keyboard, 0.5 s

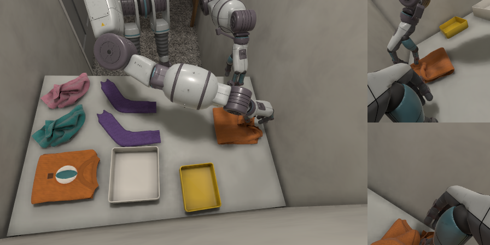R 414 740 380, 21 98 1, 97 -21 9, 31, tips 22 32 153, 30 84 155, 6 84 154. L 323 738 593, 0 100 0, -29 0 96, 38, tips 21 -29 154, 30 -87 155, 6 -87 154. Base. Camera 822, 12 90 42, 99 -13 0

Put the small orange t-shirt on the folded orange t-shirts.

R> a4 r16 s1 l2
